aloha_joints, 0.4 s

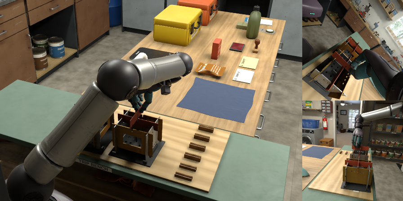R joints 39 42 37 72 17 88 -119, 543 -32 178, 5 13 -99, -32 94 11, 0, tips 15 39 124, 20 52 126, 4 51 123, -13 47 122, -27 49 109. Torso joints 656. Base. Camera -379 -576 886, 75 40 -53, 49 -87 2
[0.681, 0.742, 0.653, 1.250, 0.290, 1.536, -2.084, 0.00, 0.015, 0.039, 0.124, 0.020, 0.052, 0.126, 0.004, 0.051, 0.123, -0.013, 0.047, 0.122, -0.027, 0.049, 0.109, 0.656, 0.000, 0.000, 0.000]

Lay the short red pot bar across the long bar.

[0.682, 0.754, 0.649, 1.269, 0.284, 1.510, -2.097, 0.00, 0.017, 0.055, 0.118, 0.020, 0.039, 0.121, 0.004, 0.051, 0.124, -0.012, 0.044, 0.120, -0.027, 0.049, 0.109, 0.656, 0.000, 0.000, 0.000]
